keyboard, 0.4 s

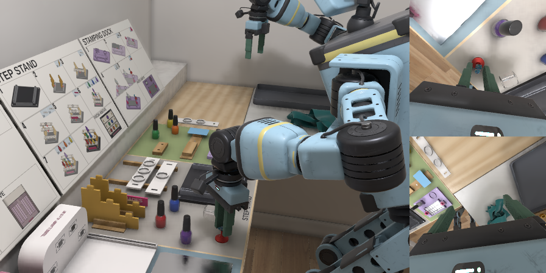R 206 358 1663, 1 100 0, 47 0 88, 110. L 72 587 853, -1 100 0, -47 0 88, 25. Base. Camera 622, 2 39 92, 100 -5 0

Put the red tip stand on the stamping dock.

L> x8
